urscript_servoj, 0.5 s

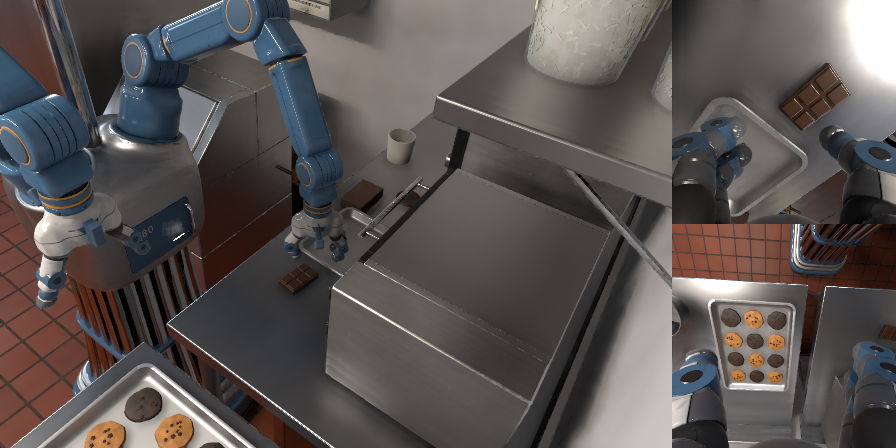R joints -3 14 -8 105 -21 61 -85, 430 -272 315, 0 0 -100, 0 100 0, 115, tips 0 -72 116, 15 70 117, -15 70 117. L joints -7 53 -10 94 -22 35 62, 517 153 78, 1 0 -100, -73 -68 0, 62, tips 0 43 116, 15 -42 117, -16 -42 117. Torso joints 322. Camera 980 -496 853, -41 63 -66, 81 58 6
servoj([-0.0484, 0.2404, -0.1457, 1.8286, -0.3596, 1.0704, -1.4907]) # right
rq_move(0) # right
set_thumb([0.000, -0.072, 0.116]) # right
set_index([0.015, 0.070, 0.117]) # right
set_middle([-0.015, 0.070, 0.117]) # right
servoj([-0.1223, 0.9282, -0.1712, 1.6394, -0.3774, 0.6162, 1.0834]) # left
rq_move(116) # left
set_thumb([0.000, 0.043, 0.116]) # left
set_index([0.015, -0.042, 0.117]) # left
set_middle([-0.016, -0.042, 0.117]) # left
set_torso([0.322])

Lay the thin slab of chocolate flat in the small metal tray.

servoj([-0.0743, 0.9368, -0.0195, 1.6859, -0.5955, 0.6210, 0.5473]) # left
rq_move(118) # left
set_thumb([0.000, 0.042, 0.116]) # left
